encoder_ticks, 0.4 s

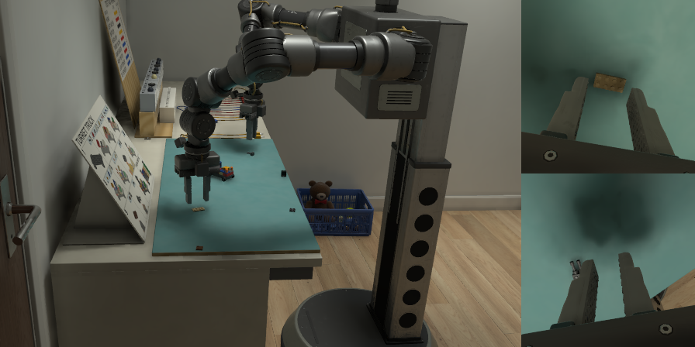R joints 97 40 -124 128 -63 -14 25, 389 -277 69, 0 0 -100, -53 -85 -1, 21. L joints 95 18 -127 80 -56 11 -98, 586 214 50, 0 0 -100, -95 -32 0, 38. Torso joints 757. Base. Camera 610 1610 668, -13 -92 -36, -99 12 4
3151,2506,638,3508,1334,1894,2331,21,3129,2256,606,2953,1413,2172,928,38,757,0,0,2048

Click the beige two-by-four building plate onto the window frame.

3151,2506,638,3508,1334,1893,2332,21,3101,2249,601,2935,1429,2159,923,38,757,0,0,2048
